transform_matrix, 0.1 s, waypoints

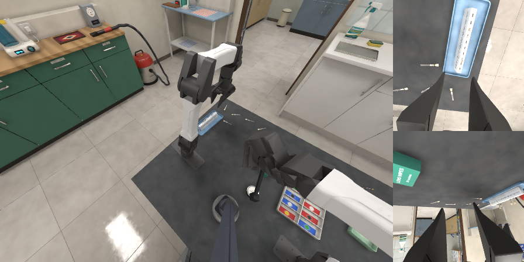R 187 44 128, 50 40 -76, -66 75 -4, 46. L 318 354 141, -6 -1 -100, -4 100 -1, 42. Camera -110 52 634, 39 41 -82, 72 -69 0
right matrix: -0.561 -0.656 0.505 0.187 -0.520 0.753 0.403 0.044 -0.644 -0.037 -0.764 0.128; gripper: 0.046
left matrix: -0.997 -0.037 -0.062 0.318 -0.037 0.999 -0.010 0.354 0.063 -0.008 -0.998 0.141; gripper: 0.042

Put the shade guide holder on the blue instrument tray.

right matrix: -0.563 -0.657 0.502 0.187 -0.521 0.753 0.401 0.044 -0.642 -0.036 -0.766 0.129
left matrix: -0.998 -0.037 -0.048 0.320 -0.037 0.999 -0.008 0.355 0.048 -0.006 -0.999 0.144
